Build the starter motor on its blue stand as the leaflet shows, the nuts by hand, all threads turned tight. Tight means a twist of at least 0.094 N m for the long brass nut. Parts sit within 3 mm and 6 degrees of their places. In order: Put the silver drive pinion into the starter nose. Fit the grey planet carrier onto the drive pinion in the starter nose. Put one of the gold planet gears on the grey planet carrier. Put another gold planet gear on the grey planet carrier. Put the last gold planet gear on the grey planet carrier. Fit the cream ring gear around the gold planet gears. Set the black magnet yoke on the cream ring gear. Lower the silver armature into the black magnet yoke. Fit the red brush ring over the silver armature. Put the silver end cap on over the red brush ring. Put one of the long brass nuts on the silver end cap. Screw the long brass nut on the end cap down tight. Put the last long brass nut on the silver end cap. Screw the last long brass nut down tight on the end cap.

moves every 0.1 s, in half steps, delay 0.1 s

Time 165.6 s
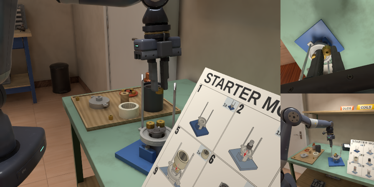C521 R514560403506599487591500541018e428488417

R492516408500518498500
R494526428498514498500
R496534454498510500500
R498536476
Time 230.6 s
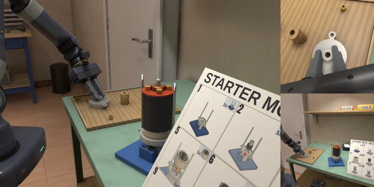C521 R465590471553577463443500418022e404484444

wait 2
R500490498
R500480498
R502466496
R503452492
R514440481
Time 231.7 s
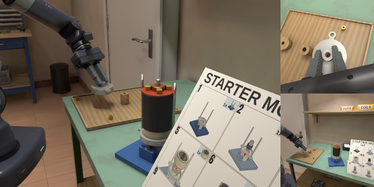C521 R472571463553577464444500417022e396480429

R558436433500496498500
R558434433500496500500
R558436433500494500500
R561436435500492498500
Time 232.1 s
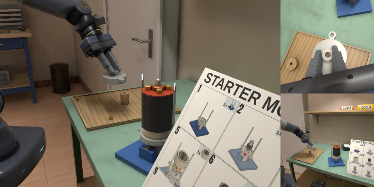C521 R484559451554577466446500416022e392479423

R558436433498492498500
R556440431498492498500
R552446425500492500500
R545454416500494500500
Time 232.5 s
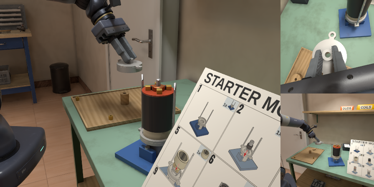C521 R498545434556577469452500412022e390479420

R538462408500494498500
R534472401
R529476397498496498500
R525480397498496500500
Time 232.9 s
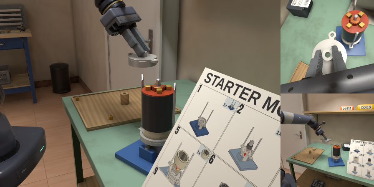C521 R505538417558577471455501411022e390479420

R525482399500494500500
R522492412
R518504428498496500500
R512518455
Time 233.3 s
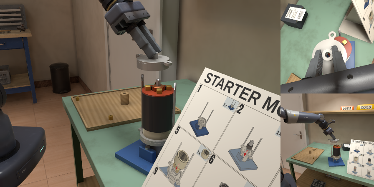C521 R511535396558577473458501409022e394479419

R504528476500498500500
R501526490
R500518498
hold
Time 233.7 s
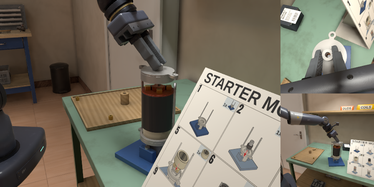C521 R513540389559577474460500408022e397479418

R498502500
hold
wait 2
R498502500500492498500
R500506502498486498500
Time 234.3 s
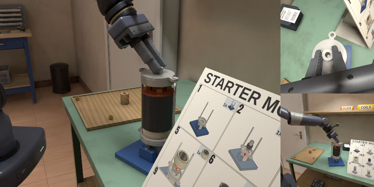C521 R513541389559577474460500409022e397479418

R500508500498490500500
R500508500500496500500
R498510500
R498510500
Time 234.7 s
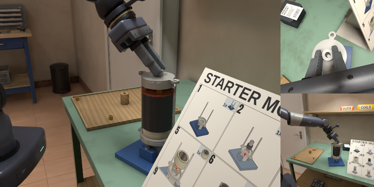C521 R513543389561576478466499406022e397479418

R500510500
R500510500
R498510500
R498508498
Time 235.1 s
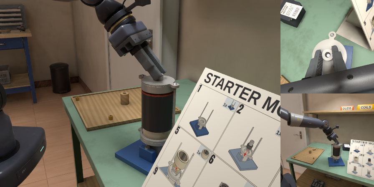C521 R513545390561576478466500406022e398480418

R498504498
hold
R500498498
hold
hold
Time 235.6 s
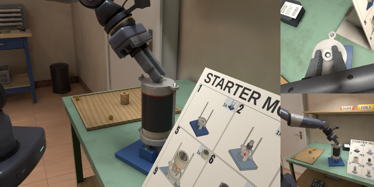C521 R513546389561576478466500406022e398480418

R498500500
hold
hold
R498498500500500500511
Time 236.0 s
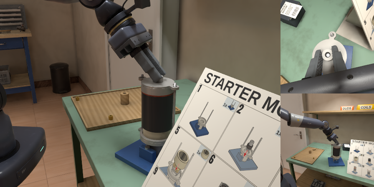C521 R513546390561576478466500406022e398480418

R500500500
R500500498
hold
hold
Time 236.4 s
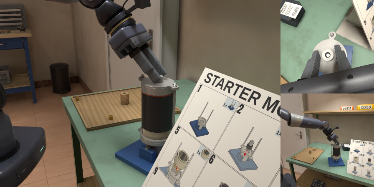C521 R513546389561576478466499406033e398480418

R496494502
R490488505
R481478508
R475468510
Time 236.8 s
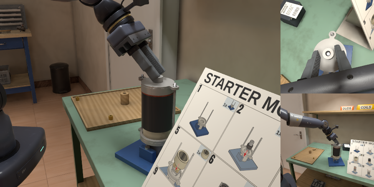C521 R511543390561576478466499406033e395479418

R475468510
R481476508
R488486503
hold
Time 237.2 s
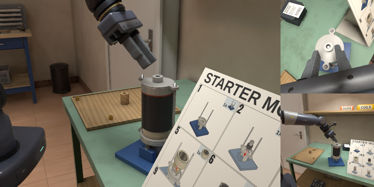C521 R507538392561576478466499406033e391479419

hold
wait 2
R493500511504500502500
R486500525508500505500
R474500548513502509500
